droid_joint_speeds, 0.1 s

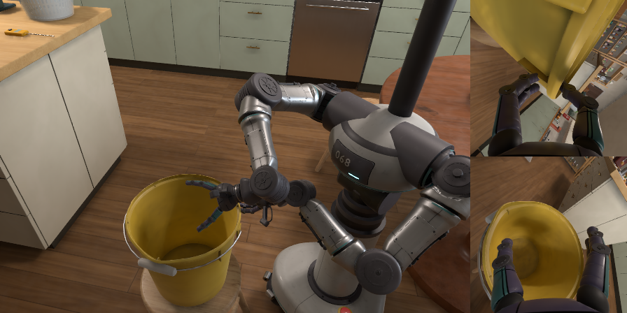R joints 113 6 60 85 62 95 -16, 458 -107 805, 64 -59 -49, -22 -75 62, 83, tips 0 -50 96, 8 49 97, -8 49 97. L joints 47 6 108 107 15 62 57, 327 -143 702, 54 -67 -50, 55 -17 82, 19, tips 0 15 96, 8 -15 97, -8 -15 97. Torso joints 102. Camera 668 345 1327, -44 -65 -62, -83 55 2

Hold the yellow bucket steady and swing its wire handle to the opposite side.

[-0.08, -0.33, -0.16, -0.36, -0.06, -0.12, -0.58, 0.00, 0.000, 0.000, 0.000, 0.000, 0.000, 0.000, 0.000, 0.000, 0.000, 0.00, 0.00, 0.00, 0.00, 0.00, 0.00, 0.00, 0.87, 0.000, -0.015, -0.002, 0.000, 0.017, -0.001, 0.000, 0.014, -0.001, 0.000]
